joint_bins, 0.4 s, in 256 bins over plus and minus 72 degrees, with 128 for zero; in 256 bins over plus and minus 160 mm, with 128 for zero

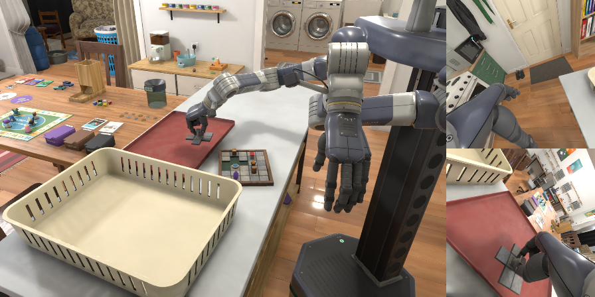R joints 49 70 -77 84 29 -92 54, 575 -361 87, -13 -21 -97, 84 -54 1, 1, tips 15 36 125, 16 59 125, 6 45 63, -10 43 56, -22 41 51. L joints -37 83 48 94 -89 -96 17, 506 293 283, 10 -6 -99, -36 -93 2, 96, tips 15 12 123, 21 -106 124, 4 -106 125, -13 -107 122, -28 -104 102. Torso joints 520. Base. Camera 855 699 659, -29 -81 -51, -94 34 -1

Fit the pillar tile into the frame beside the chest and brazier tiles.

149 126 123 147 147 159 79 0 128 128 128 128 128 128 128 128 128 128 128 128 128 128 128 128 128 128 128 128 128 128 255 128 128 128 128 128 128 128 128 128 128 128 128 128 128 128 129 128 128 128
